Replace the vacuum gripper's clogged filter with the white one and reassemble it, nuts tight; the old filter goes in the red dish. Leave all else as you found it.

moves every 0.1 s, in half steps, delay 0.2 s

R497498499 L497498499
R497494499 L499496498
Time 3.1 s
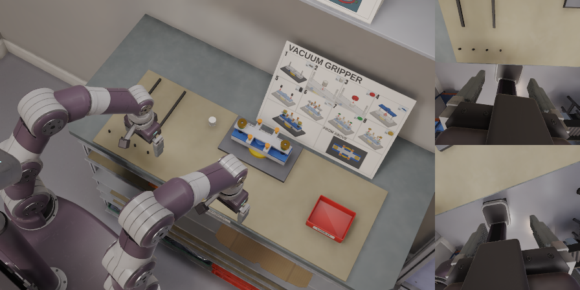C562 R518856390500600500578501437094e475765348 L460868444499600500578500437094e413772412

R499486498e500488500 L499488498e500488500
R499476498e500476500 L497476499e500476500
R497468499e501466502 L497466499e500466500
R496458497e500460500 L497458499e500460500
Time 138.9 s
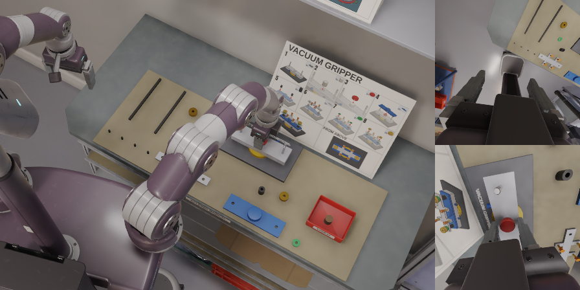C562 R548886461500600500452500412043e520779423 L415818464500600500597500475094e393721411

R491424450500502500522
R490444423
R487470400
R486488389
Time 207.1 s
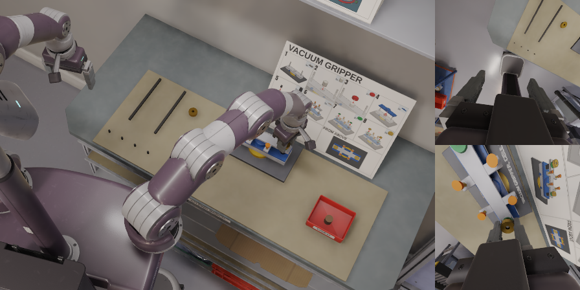C562 R565880452500600500587500550029e528777415 L415818464500600500597500475094e393720411

R497500500501616498500
R499500502501616498500
R500500500501616498500
R500500500501616498500
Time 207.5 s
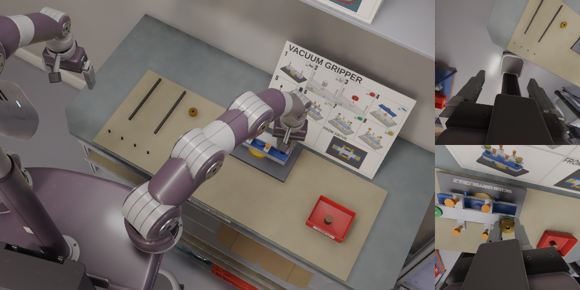C562 R565880452500600500588500453028e528777415 L415818464500600500597500475094e393720411

R500500500501616498500
R500500500501616498500
R500500500501616498500
R500500500501616498500
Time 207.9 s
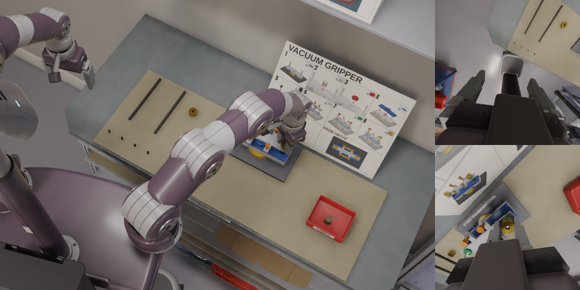C562 R565880452500600500518500402028e528777415 L415818464500600500597500475094e393720411

R500500500498616499500
R500500500498616499500
R500500497501616498500
R500500497501616498500
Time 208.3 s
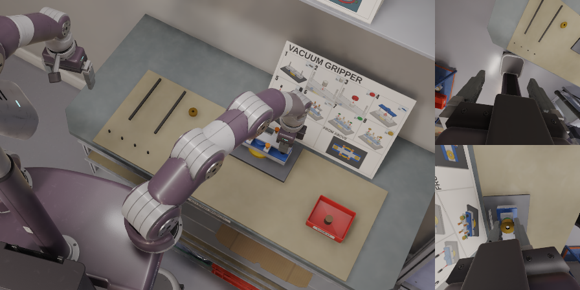C562 R565880452500600499443499418028e528777415 L415818464500600500597500475094e393720411

R500500497500616497500
R500500497500616497500
R498500499501616498500
R498500499500608497500
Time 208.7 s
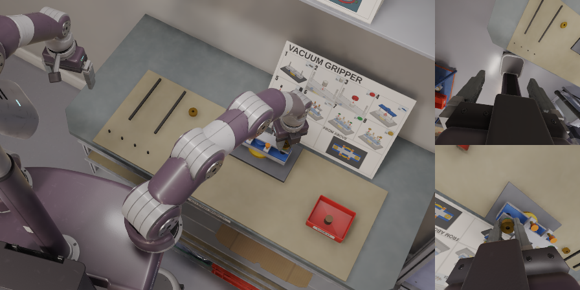C562 R565880452500600500400500493028e528777415 L415818464500600500597500475094e393720411

R498500499498566499500
R498500499500522500500
hold
hold
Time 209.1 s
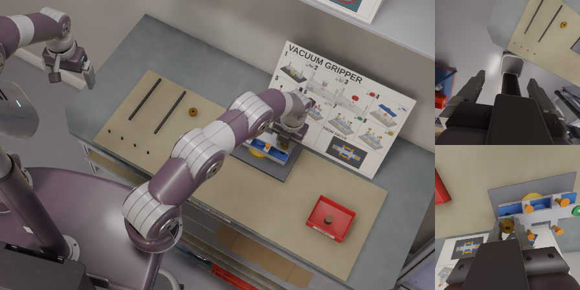C562 R565880452500600500416500553028e528777415 L415818464500600500597500475094e393720411

R497500498500498500510
R497500498500498500508
hold
R498496499
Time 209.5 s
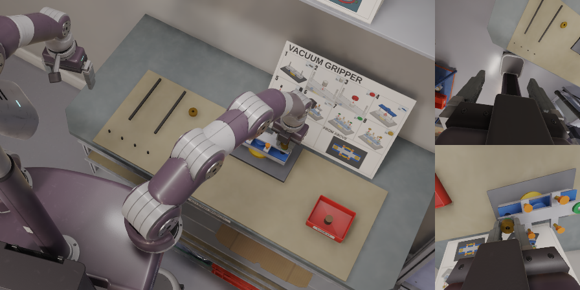C562 R565880452499600500416500554036e528777415 L415818464500600500597500475094e393720411

R498496499501476498500
R498496499501432498500
R497496498500402500500
R497496498499394502500
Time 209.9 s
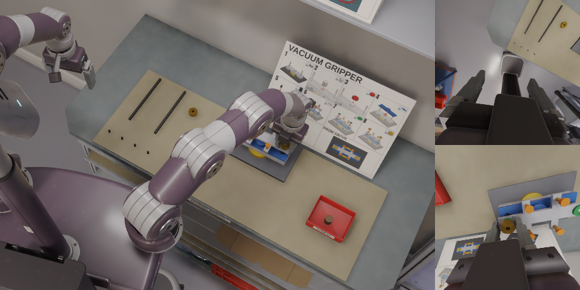C562 R565880452500600500405500531036e528777415 L415818464500600500597500475094e393720411

R497498498500394500500
R498498499500394500500
R498496499500394500500
R496496499500394500500
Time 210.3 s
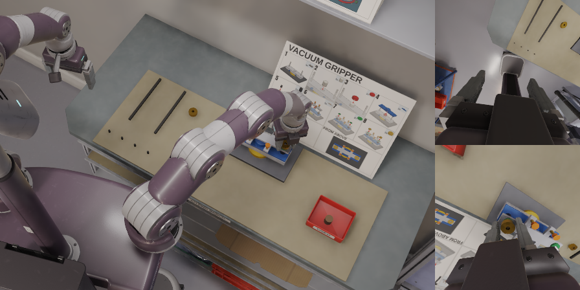C562 R565880452500600500412500452036e528777415 L415818464500600500597500475094e393720411

R497498498499394502500
R498498499499394502500
R498496499500394500500
R497496498502394501500
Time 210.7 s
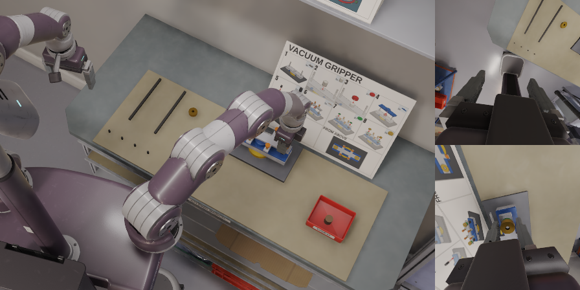C562 R565880452500600500476500403036e528777415 L415818464500600500597500475094e393720411

R497498498499394502500
R498498499500394500500
R497496500500394500500
R497496498500394500500
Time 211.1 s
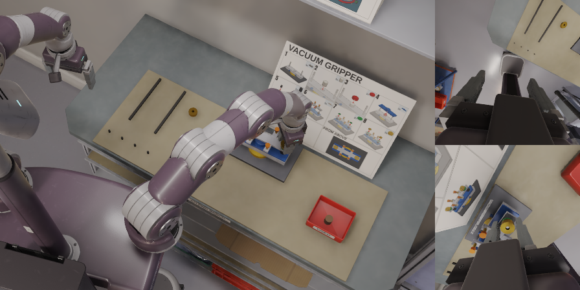C562 R565880452500600500546500411036e528777415 L415818464500600500597500475094e393720411

R497498498500394500500
R497498498500394500500
R498496499500394500500
R498496499500394500500
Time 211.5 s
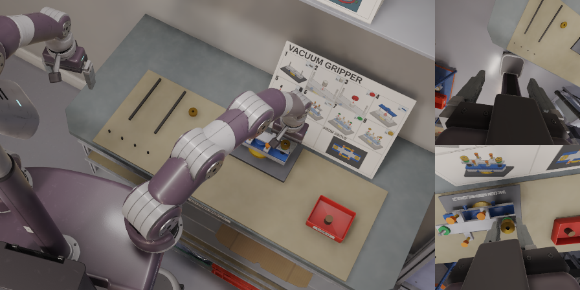C562 R565880452500600500596500474036e528776415 L415818464500600500597500475094e393720411

R498496499500394500500
R497498498500394500500
R497498498500418500484
R498496499500462500500
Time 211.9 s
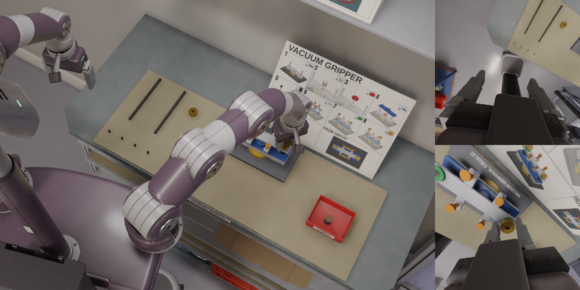C562 R565880452500600500585500553036e528776415 L415818464500600500597500475094e393720411

R498496499
hold
R498496499500524500500
R498498499500568500500
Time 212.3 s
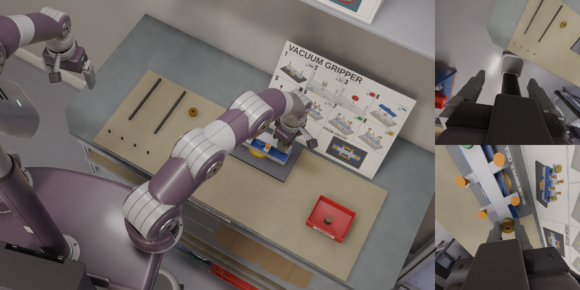C562 R565880452500600500567500574029e528776415 L415818464500600500597500475094e393720411

R498498499500598497500
R498498499498606499500
R498498499500606500500
R498498499501606498500
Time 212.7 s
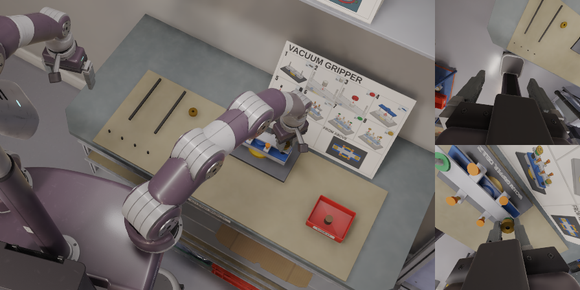C562 R565880452500600500596500527029e528777415 L415818464500600500597500475094e393720411

R498498499501606498500
R498498499501606498500
R498498499501606498500
R498498499500606497500
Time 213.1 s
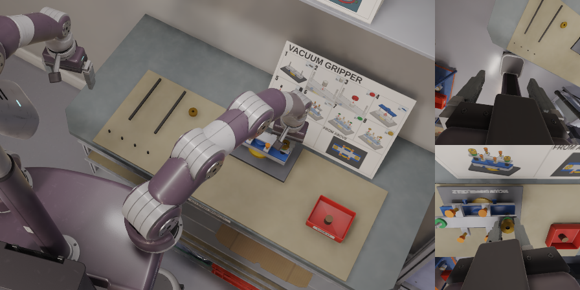C562 R565880452499600500580500439029e529776415 L415818464500600500597500475094e393720411

R498498499498606499500
R498498499500606500500
R498498499501606498500
R498498499500606497500
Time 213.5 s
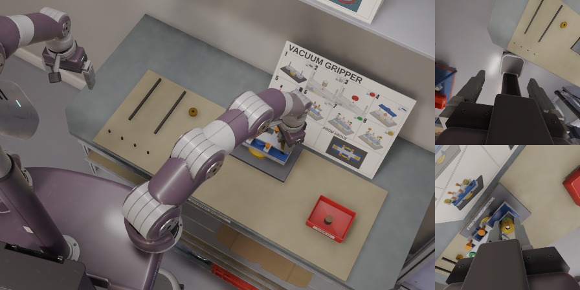C562 R565880452500600500520500402029e529777415 L415818464500600500597500475094e393720411

R498498499500606500500
R498498499500606500500
R498498499500606500500
R498498499498606499500
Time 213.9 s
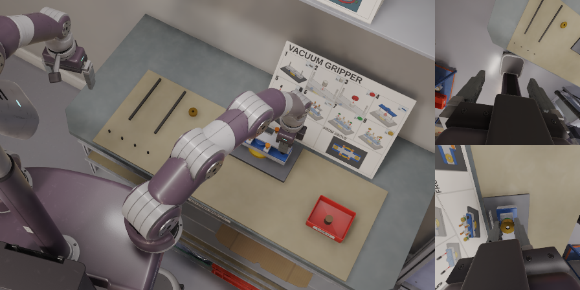C562 R565880452500600500442500419029e528777415 L415818464500600500597500475094e393720411

R498498499498606499500
R498498499501606498500
R498498499501606498500
R498498499500606497500
